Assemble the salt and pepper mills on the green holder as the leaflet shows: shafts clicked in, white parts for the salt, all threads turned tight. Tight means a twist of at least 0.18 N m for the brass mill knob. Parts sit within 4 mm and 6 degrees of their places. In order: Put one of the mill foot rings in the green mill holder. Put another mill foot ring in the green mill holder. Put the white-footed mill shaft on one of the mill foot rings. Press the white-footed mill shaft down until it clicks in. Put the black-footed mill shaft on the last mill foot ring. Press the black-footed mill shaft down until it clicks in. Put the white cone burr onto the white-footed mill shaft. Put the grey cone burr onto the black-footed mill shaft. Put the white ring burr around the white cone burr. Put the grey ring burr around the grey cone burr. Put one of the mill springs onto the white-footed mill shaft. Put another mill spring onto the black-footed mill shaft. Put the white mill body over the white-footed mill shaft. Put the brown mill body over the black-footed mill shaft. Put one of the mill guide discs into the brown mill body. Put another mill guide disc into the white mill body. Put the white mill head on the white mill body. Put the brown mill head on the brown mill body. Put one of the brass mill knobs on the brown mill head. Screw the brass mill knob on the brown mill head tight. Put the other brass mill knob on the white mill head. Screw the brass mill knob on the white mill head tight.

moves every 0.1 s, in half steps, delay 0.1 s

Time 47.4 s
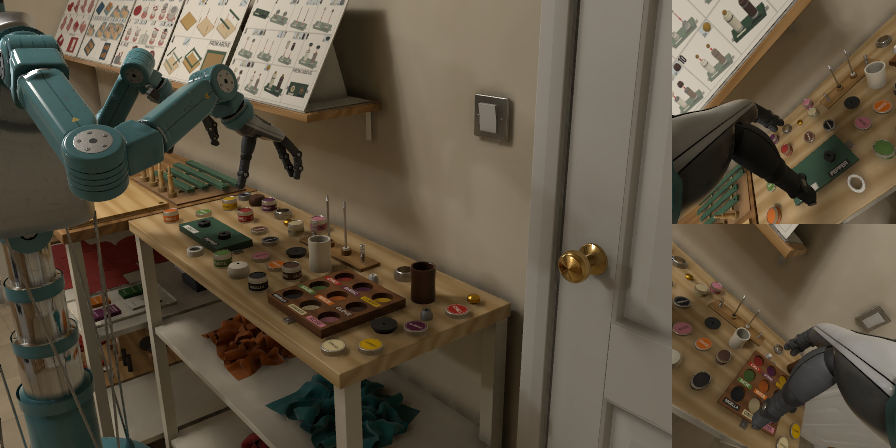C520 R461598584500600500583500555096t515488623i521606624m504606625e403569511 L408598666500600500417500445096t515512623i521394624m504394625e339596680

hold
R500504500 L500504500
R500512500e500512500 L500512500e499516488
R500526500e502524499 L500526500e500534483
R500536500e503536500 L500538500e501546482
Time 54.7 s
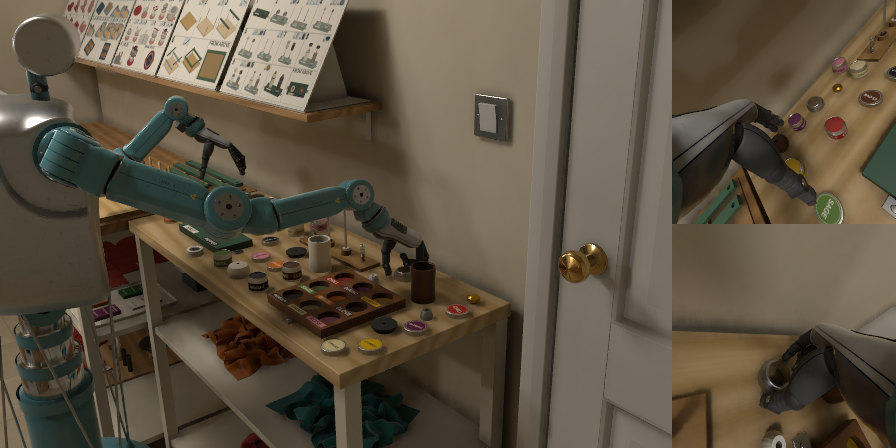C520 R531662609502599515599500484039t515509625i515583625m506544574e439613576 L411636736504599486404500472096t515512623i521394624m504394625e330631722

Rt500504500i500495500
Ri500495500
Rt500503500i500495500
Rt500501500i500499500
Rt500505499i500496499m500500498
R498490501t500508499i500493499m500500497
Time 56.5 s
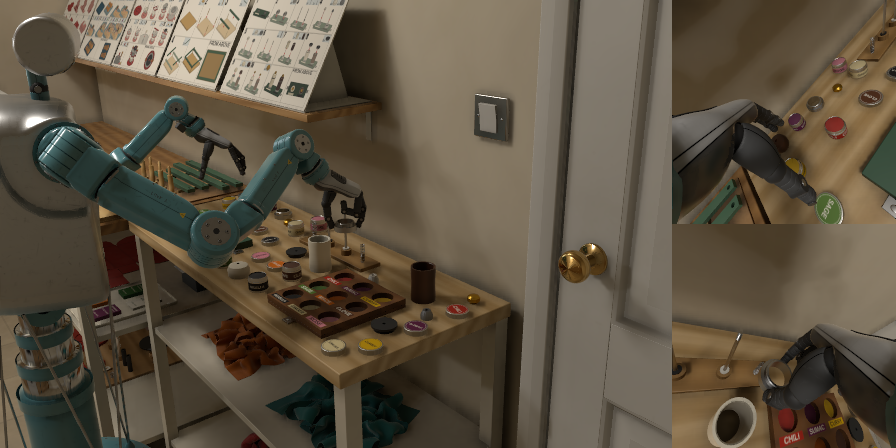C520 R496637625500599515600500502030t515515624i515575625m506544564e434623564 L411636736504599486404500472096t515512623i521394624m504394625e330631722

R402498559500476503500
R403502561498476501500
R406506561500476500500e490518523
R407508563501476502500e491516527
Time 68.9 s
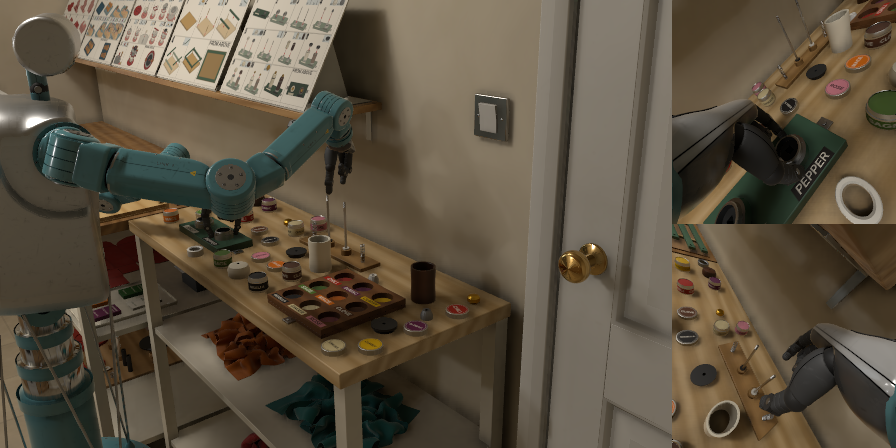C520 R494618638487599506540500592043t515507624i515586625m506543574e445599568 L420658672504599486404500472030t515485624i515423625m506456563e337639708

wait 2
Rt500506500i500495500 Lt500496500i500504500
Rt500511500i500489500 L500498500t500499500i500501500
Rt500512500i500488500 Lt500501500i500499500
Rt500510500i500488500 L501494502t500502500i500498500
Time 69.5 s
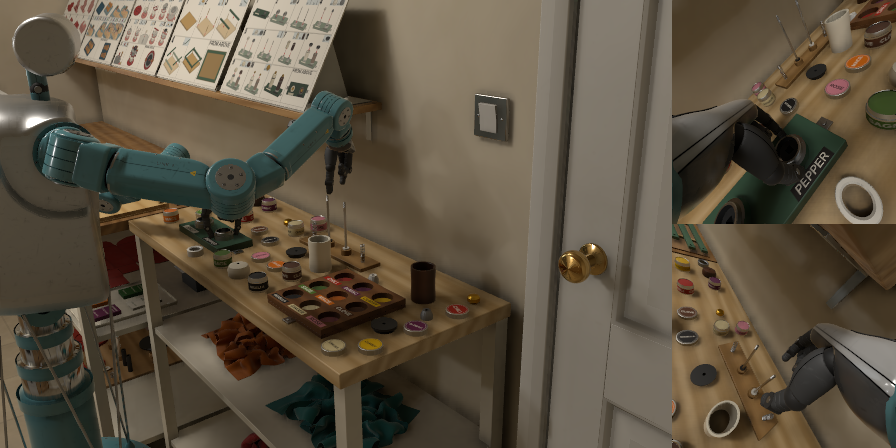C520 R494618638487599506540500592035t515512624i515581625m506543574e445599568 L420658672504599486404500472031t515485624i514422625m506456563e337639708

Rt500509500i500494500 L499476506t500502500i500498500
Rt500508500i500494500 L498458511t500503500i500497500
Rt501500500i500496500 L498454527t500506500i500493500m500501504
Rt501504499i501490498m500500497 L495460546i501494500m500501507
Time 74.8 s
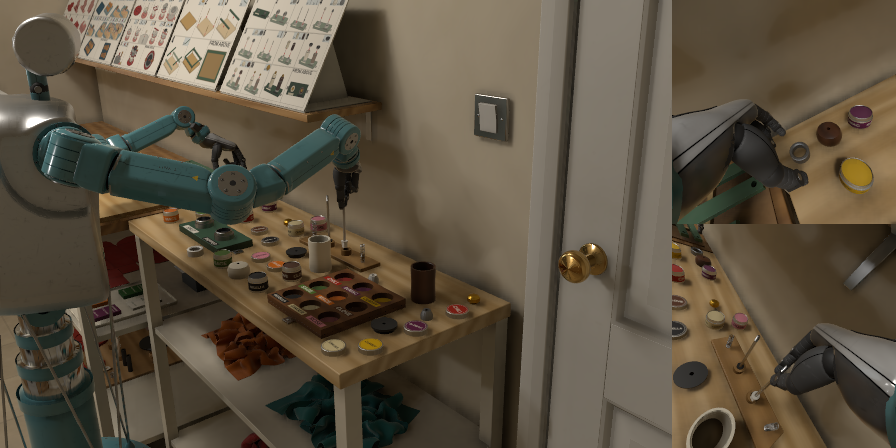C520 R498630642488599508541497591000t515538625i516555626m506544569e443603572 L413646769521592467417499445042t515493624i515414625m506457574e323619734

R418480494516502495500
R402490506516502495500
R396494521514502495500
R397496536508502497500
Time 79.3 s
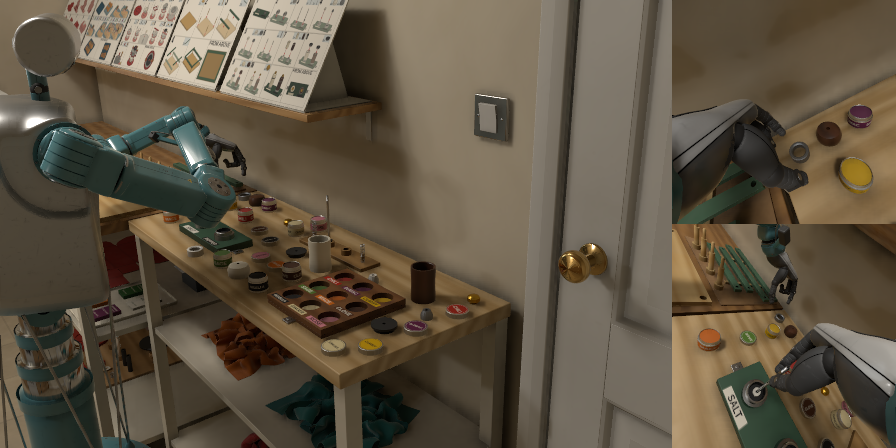C520 R403634697486599506543500590000t515535625i516557626m507544568e425617610 L413646769521592467417499445042t515493624i515414625m506457574e323619734

R503508500500502493500t500487499i499513499m500501503
R504516502501502484500t500491499m500501503
R508524504502502476500t500495500m500500502
R509528506501502469500i500502500m500500502
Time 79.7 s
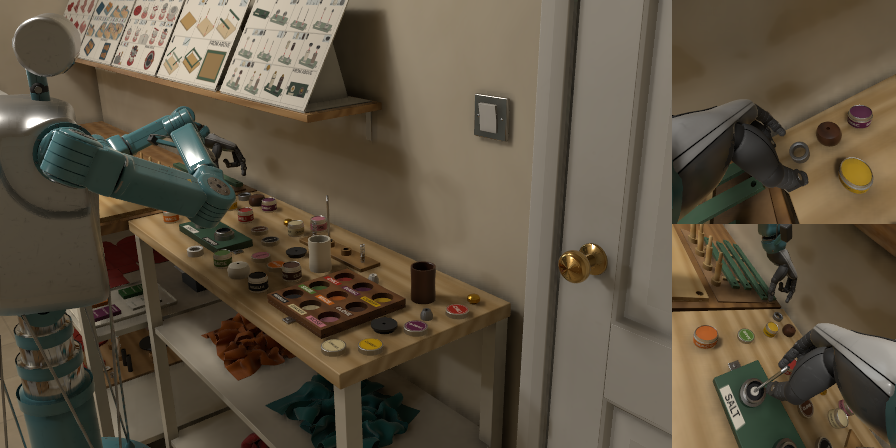C520 R404635697492599506544498590018t515524624i515569625m507544571e425617610 L413646769521592467417499445042t515493624i515414625m506457574e323619734

R509532506502502466500m500500502
R508532507502502466500
R506528505501502469500m500500502
R506526505502502473500
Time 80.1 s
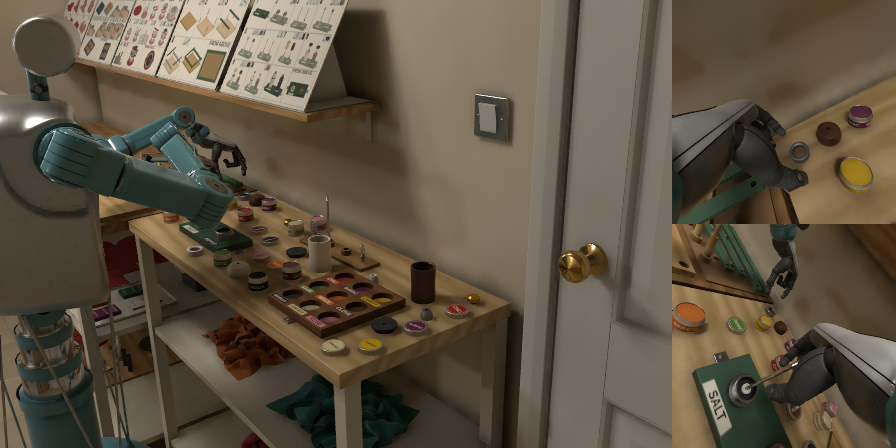C520 R407642698515599508543486589021t515522625i515571625m507544573e424618611 L413646769521592467417499445042t515493624i515414625m506457574e323619734

R504528502501502484500m500499501
R503532500
R500528500
R500522500500500500500
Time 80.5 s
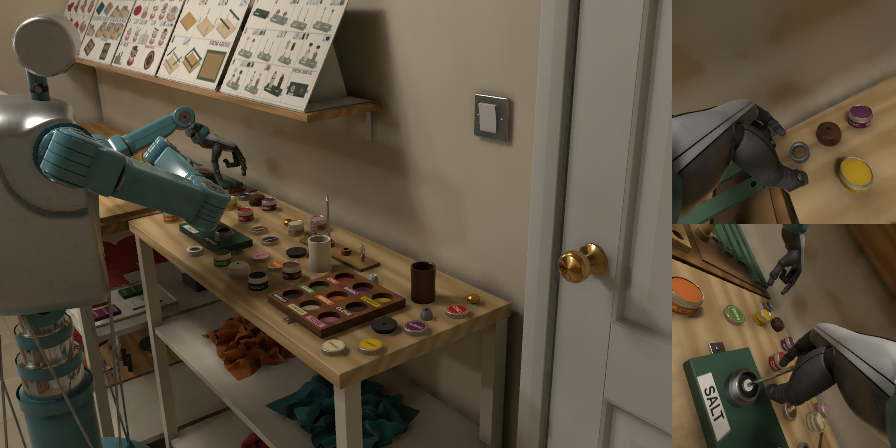C520 R408648699528596508542480589021t515522625i515571625m507543574e422620611 L413646769521592467417499445042t515493624i515414625m506457574e323619734

R502518499
R502524499e500502497
hold
hold
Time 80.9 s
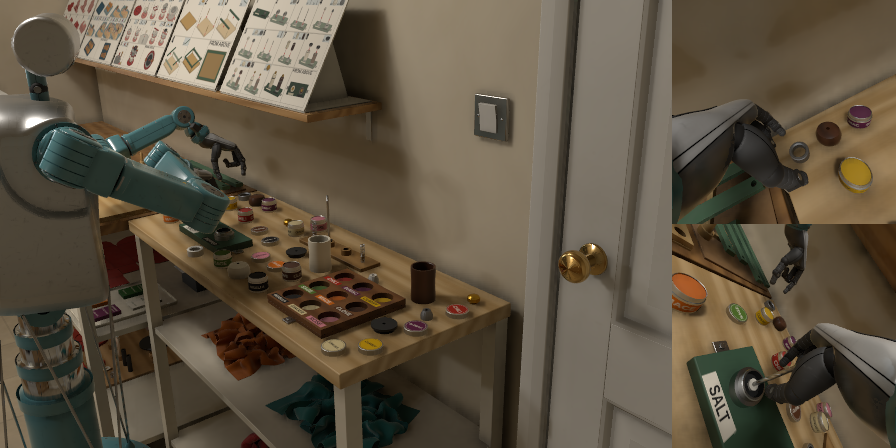C520 R408650700528596509542479588020t515522625i515571625m507543574e422621611 L413646769521592467417500445042t515493624i515414625m506457574e323619734

hold
hold
R502524496
R502528496
R503530498
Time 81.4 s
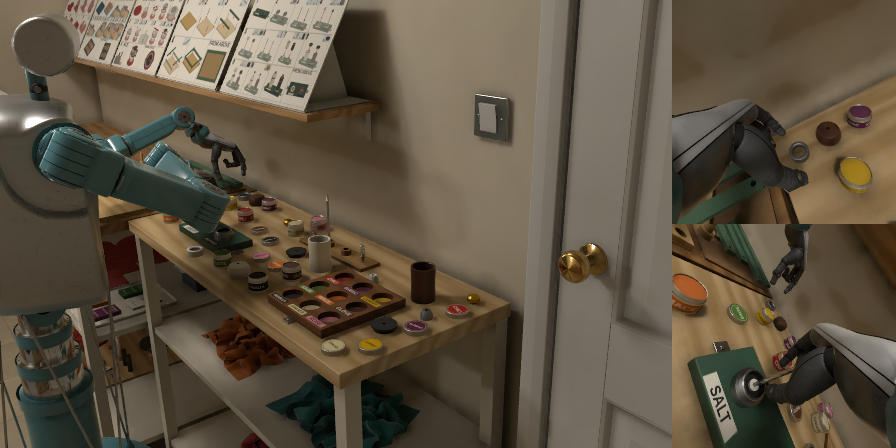C520 R408650700527596509542480588020t515522625i515571625m507543574e422620611 L413646768521592467417500445042t515493624i515414625m506457574e323619734

R505530496
R504530495
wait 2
R504506495t500502500i500499500
R504480495t500506499i500495499m500500498
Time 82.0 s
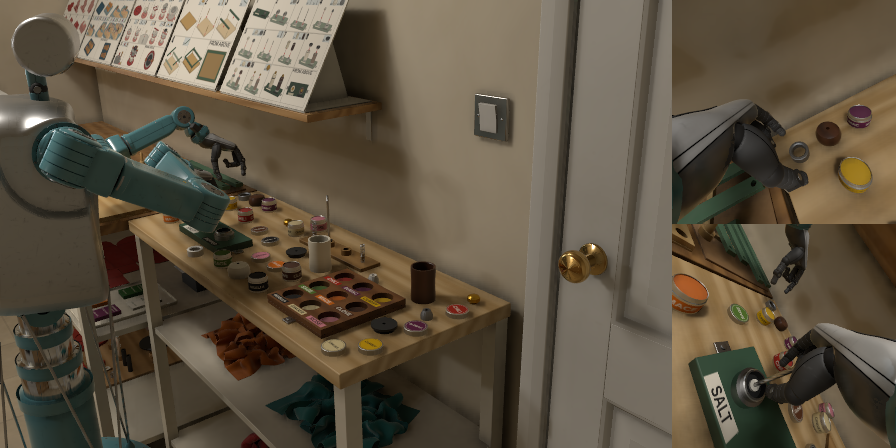C520 R408650700527596509542480588020t515522625i515571625m507543574e422621611 L413646768521592467417500445042t515493624i515414625m506457574e323619734

R503456498t500503500i500498500m499500500
R502438499t500503500i500498500
R505448494502500499500t500504499i500497499m500500499
R514468485501500502500t500501500i500499500m500500501
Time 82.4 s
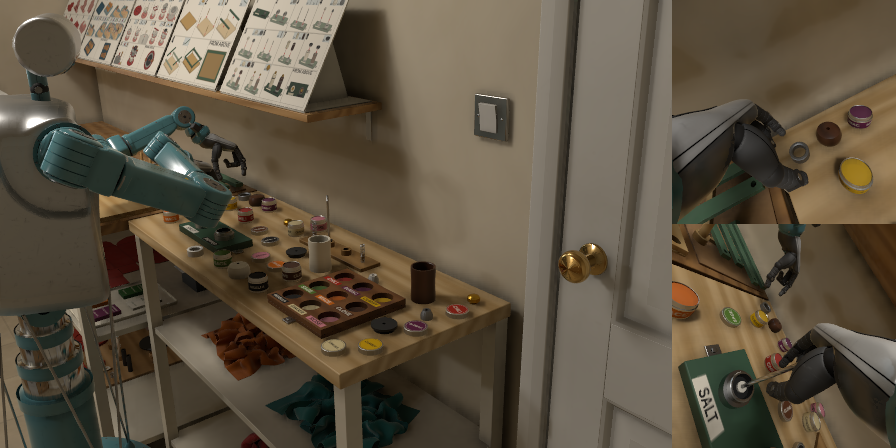C520 R408642699528596508542481589015t515526624i515569625m506543574e423618613 L413646769521592467417499445042t515493624i515414625m506457574e323619734

R531480464503502508500t500504499i500496499m500500499e529494463
R545482446504504515500t500498501i500501501m500500501
R560480430504504519500t500502500i500499500
R568480418505504524500t500498501i500501501
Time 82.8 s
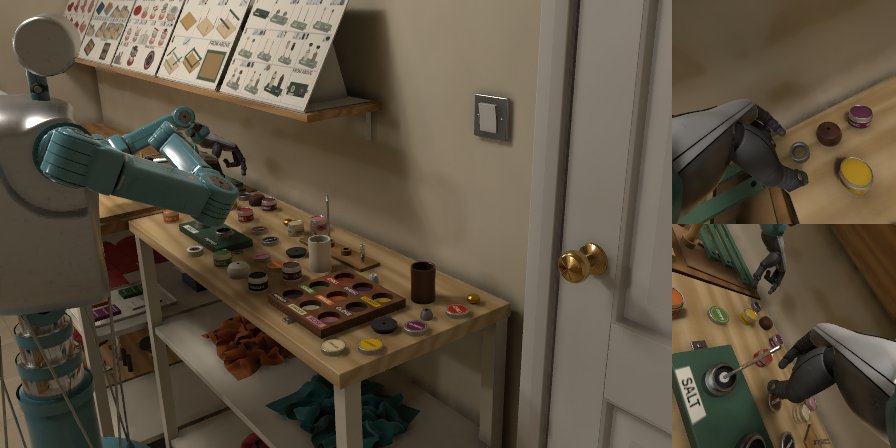C520 R414637692523597509544481588011t515529624i515567625m506543573e428616606 L413646769521592467417500445042t515493624i515414625m506457574e323619734

R576478412509504528500m500501501
R578480411510506530500t500498500e532498380
R579480412510506533500e524490379
R582480416511506534500
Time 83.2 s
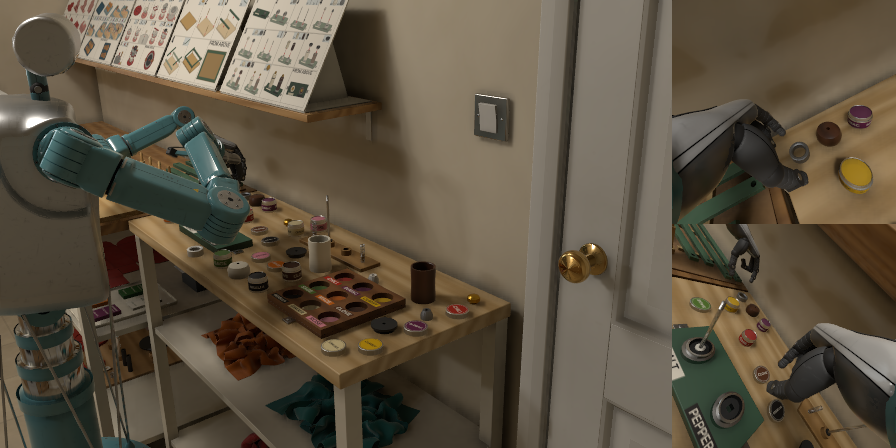C520 R429632675504599515550485585014t515527625i515568626m506543574e436617583 L413646769521592467417500445042t515493624i515414625m506457574e323619734

R586482418511506534500
R590484420513506533500
R595486426514506532500
R598486434514508532500
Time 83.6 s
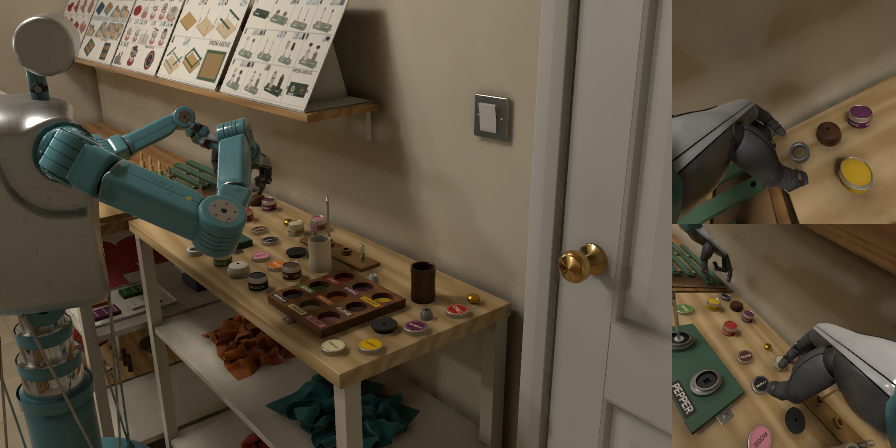C520 R446628657481595524557491582014t515526624i515568626m506544574e438615559 L413646769521592467417500445042t515493624i515414625m506457574e323619734

R605490446514506532500
R611492461513506530500
R617496479512506526500
R616498495511504522500
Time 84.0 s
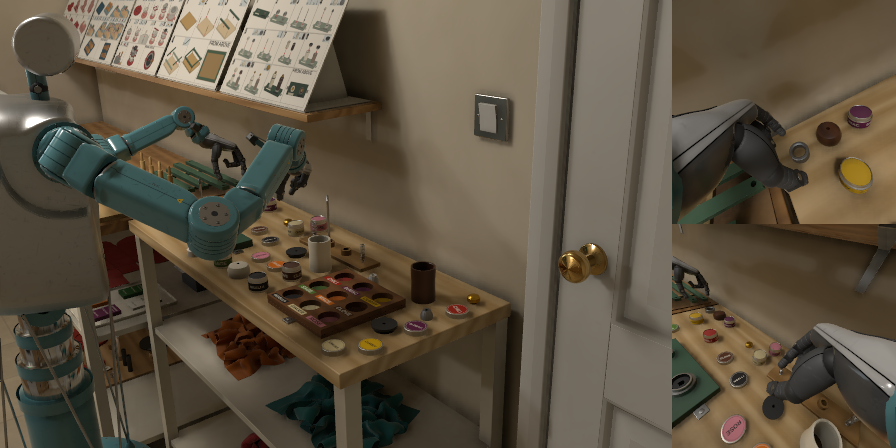C520 R468625646461585534562497578014t515526624i515568626m506544574e438612552 L413646769521592467417500445042t515493624i515414625m506457574e323619734

R607504509509504516500
R594506519506504511500
R571508521
R547508519
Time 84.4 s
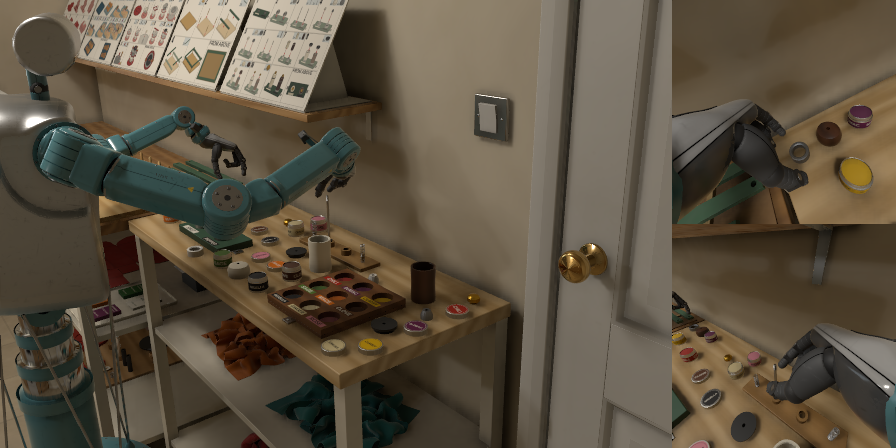C520 R490625647451576542564499577014t515526624i515568626m506544574e442607568 L413646769521592467417499445042t515493624i515414625m506457574e323619734

R524506512
hold
hold
R500500500500500500500
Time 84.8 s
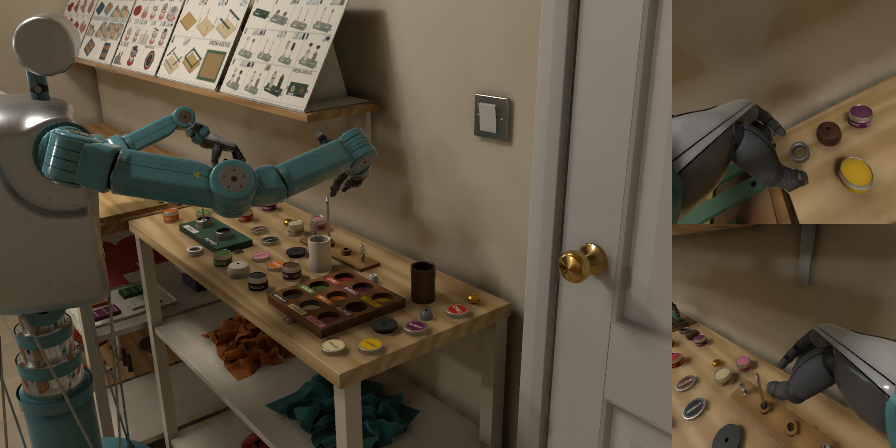C520 R496626650451577542564500576014t515526624i515568626m506544574e444601577 L413646769521592467417499445042t515493624i515414625m506457574e323619734

hold
hold
R489516508t500501500i500498500
R479532518t500505499i500494499m500500498
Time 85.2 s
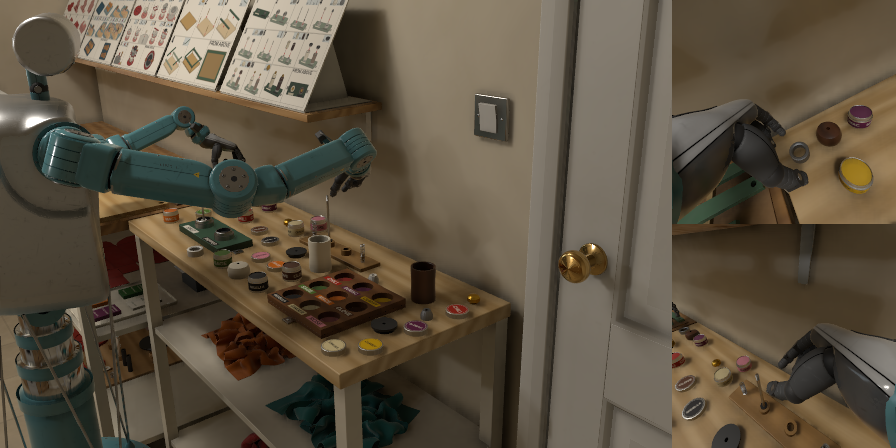C520 R496626650451576542564500576014t515526624i515568626m506544574e444601577 L413646769521592467417499445042t515493624i515414625m506457574e323619734

R474542522t500503500i500496500m500499500
R475540524i500497499m500499500
R477534520t500504499i500496499m500500498
R484526515t500499500i500499500m500501500
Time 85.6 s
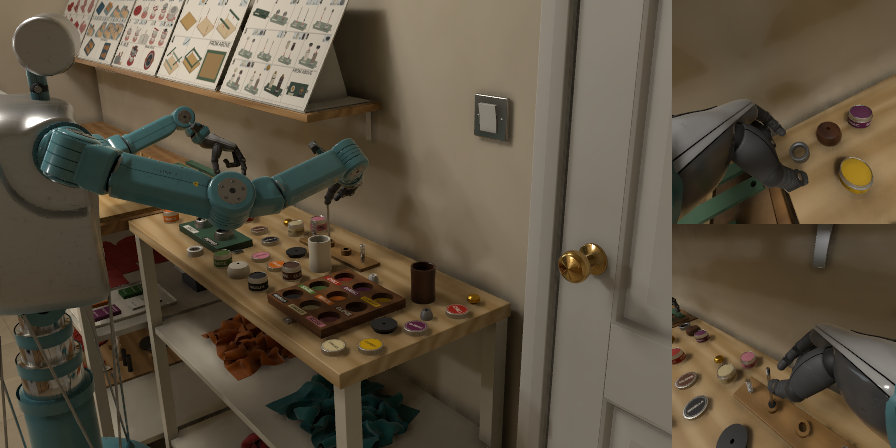C520 R492633654451577542564500576009t515529624i516563625m506543574e442608576 L413646769521592467417499445042t515493624i515414625m506457574e323619734

R490514507t500503499i500496499m500500499
Rm500500498
Rt500499500i500501500m500500501
Rt500502500i500499500m499500500
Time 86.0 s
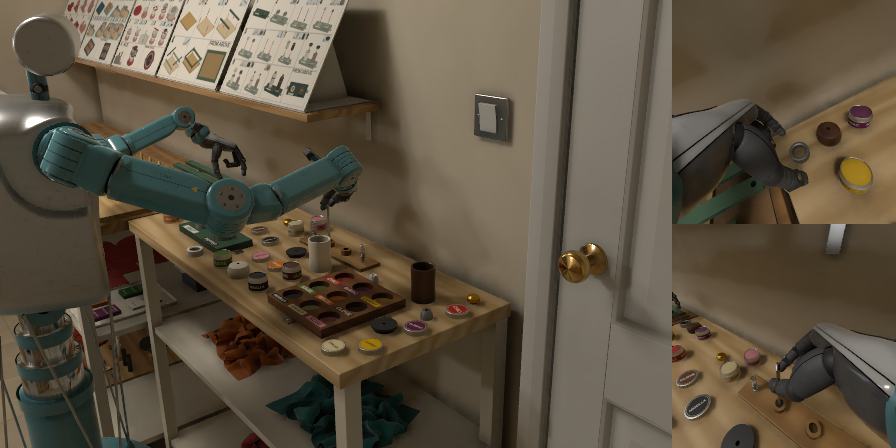C520 R489637656451577542564500576004t515532623i516559624m506543572e441610575 L413646769521592467417499445042t515493624i515414625m506457574e323619734

Rm500500498
Rt500502501i500498501m500500501
R500502500t500502501
Rt500503501i500498501m500500503
Rt500505500i501495500
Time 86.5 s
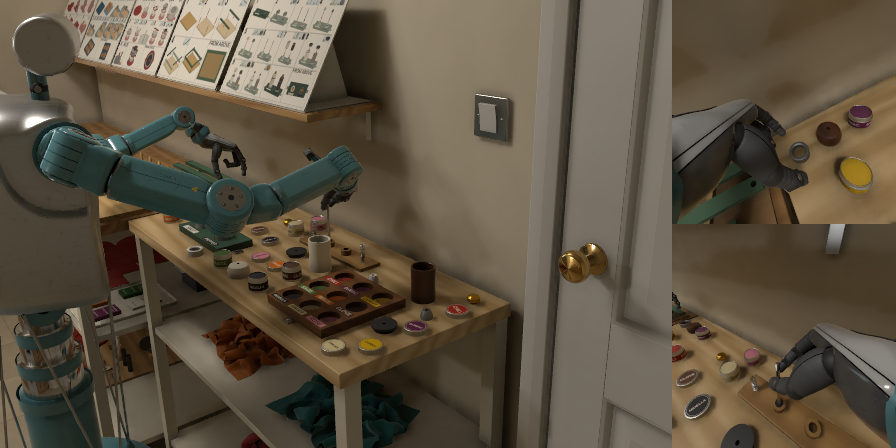C520 R489637656451577542564500576003t515533624i516559625m506543573e441610575 L413646769521592467417499445042t515493624i515414625m506457574e323619734

Rt500505500i501494500
Rt500505500i501494500
Rt500502499i500497499
Rt500505498i501495498m500500498
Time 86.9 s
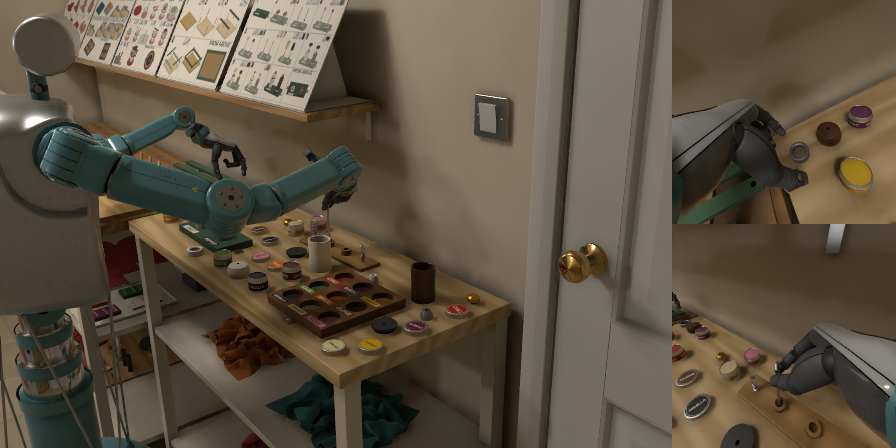C520 R489637656451577542564500576000t516537625i516555626m506543574e441610575 L413646769521592467417499445042t515493624i515414625m506457574e323619734

Rm500500497
Rt500507498i501494498m500500497
R500492500m500500497
R500476500
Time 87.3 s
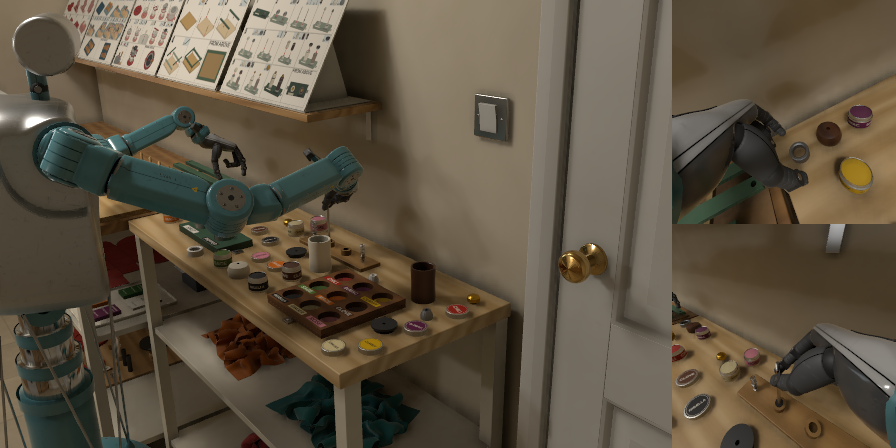C520 R489637656451577542564500576000t515538624i517555626m506543572e441610575 L413646769521592467417499445042t515493624i515414625m506457574e323619734

R496464498m500500497
R483462498
R463466498502502499500
R440476497e491520442
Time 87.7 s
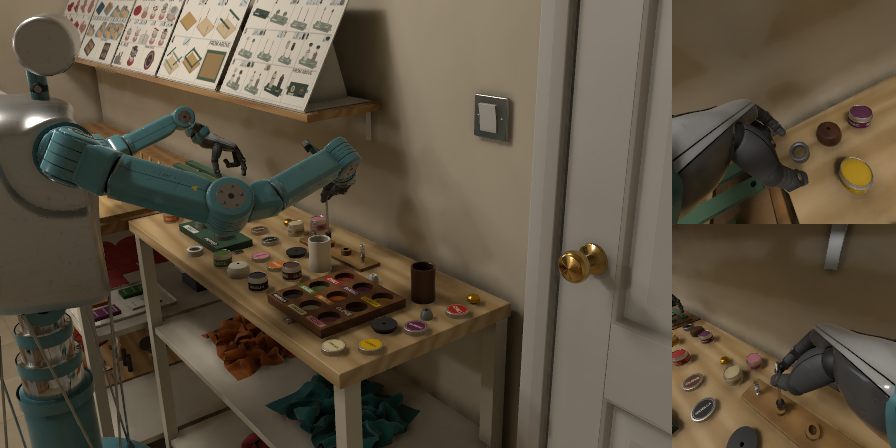C520 R488631656451577542564500576000t515538624i516555626m506543568e441609574 L413646769521592467417499445042t515493624i515414625m506457574e323619734

R417486503502502499500
R399492509502502499500
R390492518503502500500
R389492526503502500500
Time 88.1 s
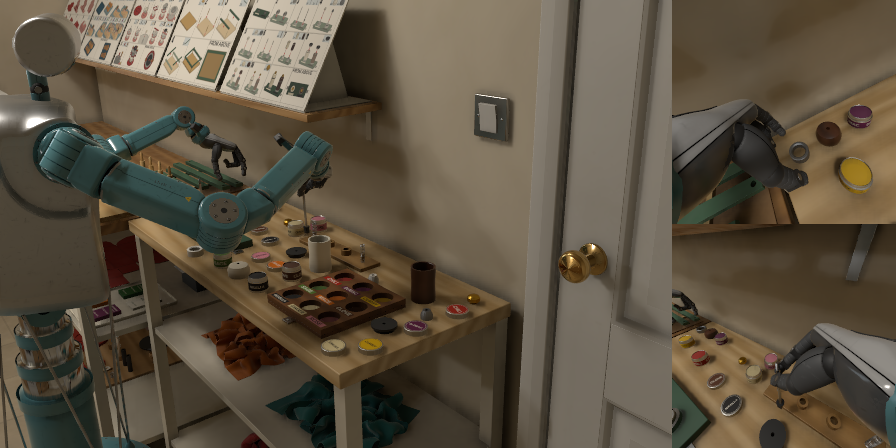C520 R472627656453577543566498575000t515538624i516555626m506543568e438614561 L413646769521592467417499445042t515493624i515414625m506457574e323619734

R391490532
R393490538
R395490540498498504500t502506499m500501499
R396492538
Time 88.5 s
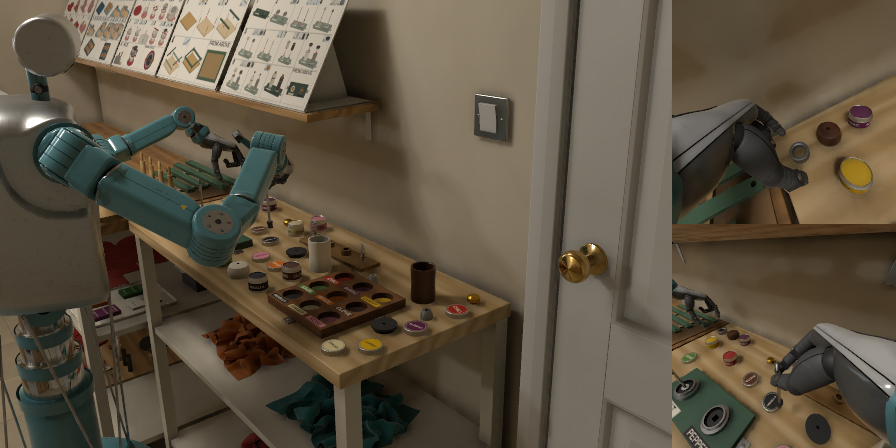C520 R449625663454577545567497574000t515538624i516555626m506543568e436618558 L413646769521592467417499445042t515493624i515414625m506457574e323619734

R402496536
R410502530498498501500
R428510521
R452520513
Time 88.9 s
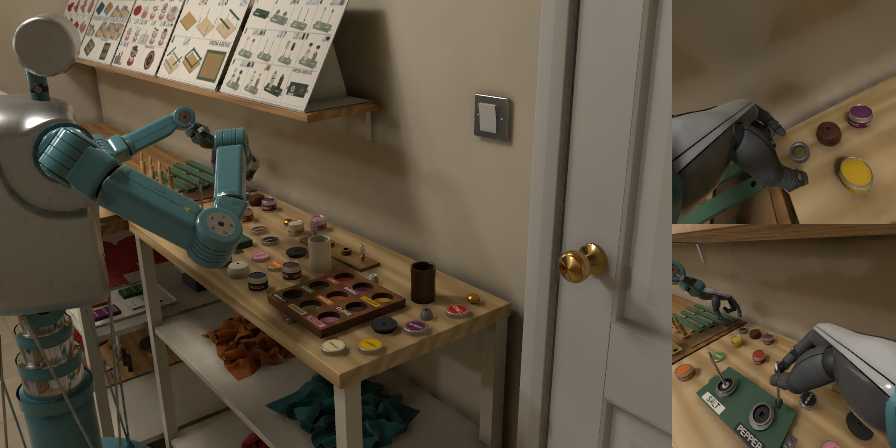C520 R428625670452577543566499575000t516538625i516555626m506544567e435622565 L413646769521592467417499445042t515493624i515414625m506457574e323619734

R475520507
R490510503
hold
hold
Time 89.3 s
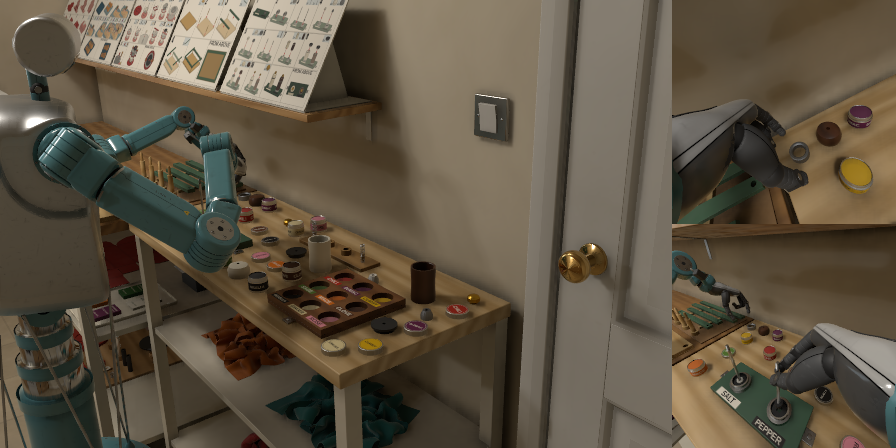C520 R421628672452577543566499575000t516538625i516555626m506544567e433625567 L413646769521592467417499445042t515493624i515414625m506457574e323619734

hold
R502506499
R502512499
R502516499
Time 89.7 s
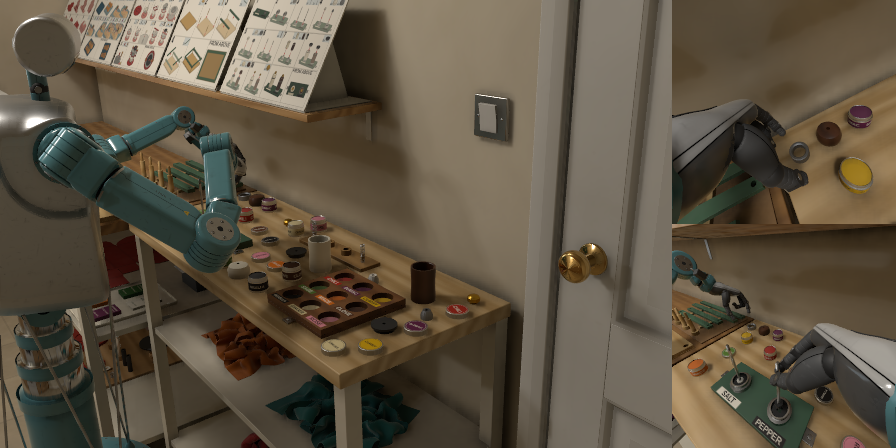C520 R421628672452577543566500575000t516538625i516555626m506544567e433625567 L413646769521592467417499445042t515493624i515414625m506457574e323619734

R500514500
R500514500
R500514500
R500516500
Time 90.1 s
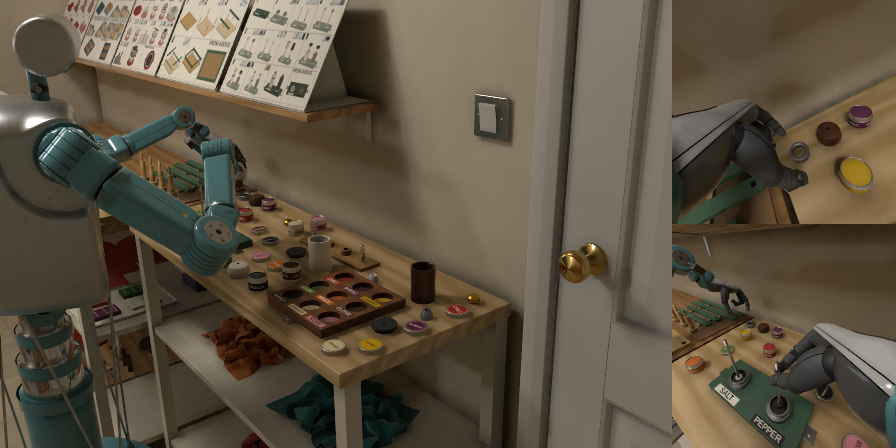C520 R421631672452577543566500575000t516538625i516555626m506544567e432626566 L413646769521592467417499445042t515493624i515414625m506457574e323619734

R500516500
R500510500
R500504500
hold
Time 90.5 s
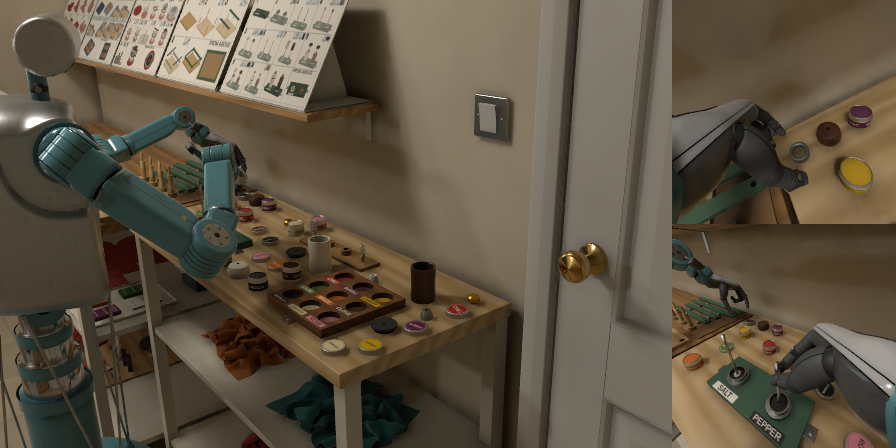C520 R421634672452577543566500575000t516538625i516555626m506544567e431628565 L413646769521592467417499445042t515493624i515414625m506457574e323619734

hold
R500500500t500503499i500497499
Rt499500500i500499500
Rt500499500i500501500
Rt500498500i500502500
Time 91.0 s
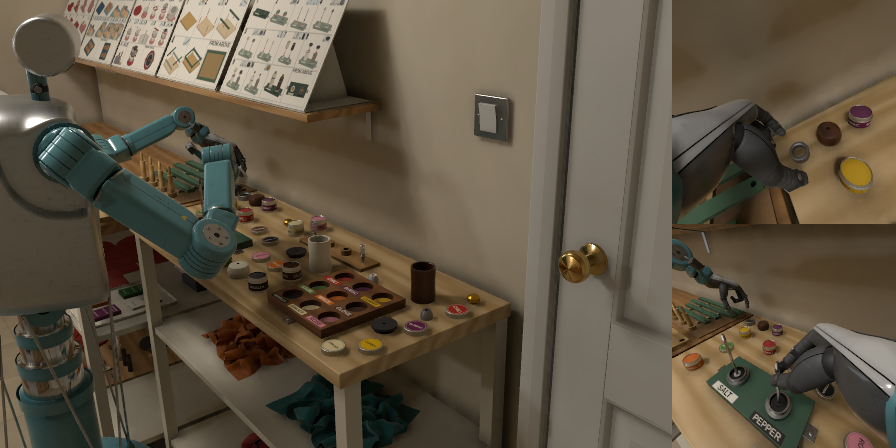C520 R421634672452577543566500575000t516537625i516555626m506544567e431628565 L413646769521592467417499445042t515493624i515414625m506457574e323619734

Rt500498500i500502500
Rt500497500i500503500
Rt500493500i499508500m500500502
Rt500488499i499512499
